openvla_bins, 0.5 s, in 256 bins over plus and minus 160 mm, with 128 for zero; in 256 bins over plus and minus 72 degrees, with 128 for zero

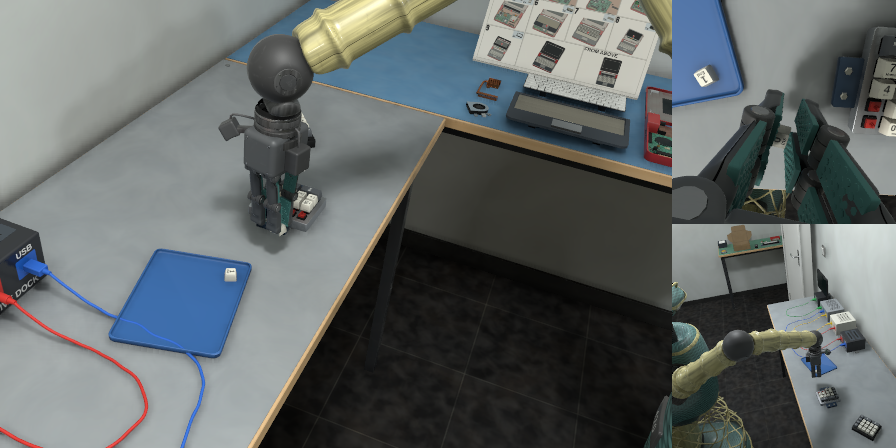R -96 -16 1001, -11 80 59, 57 -44 69, 14. Camera 670, 10 -80 -60

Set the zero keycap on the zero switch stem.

152 105 167 119 193 176 22
